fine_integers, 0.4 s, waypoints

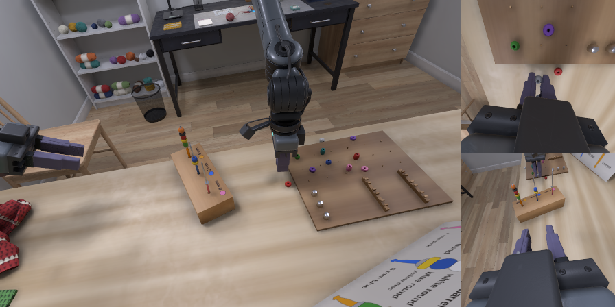R 210 -225 191, 6 85 -52, 100 -7 0, 30. L 269 224 39, 1 0 -100, 95 -31 1, 13. Base. Camera 648 17 512, -70 14 -70, 29 95 -10
21041,-22538,19116,-16712,-15541,-9363,3048,26908,22361,3929,25402,18417,116,1289,0,0,0

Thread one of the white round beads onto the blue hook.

21049,-22531,19113,-16714,-15542,-9366,3048,26130,18581,12029,27727,14642,69,0,-2,0,-1
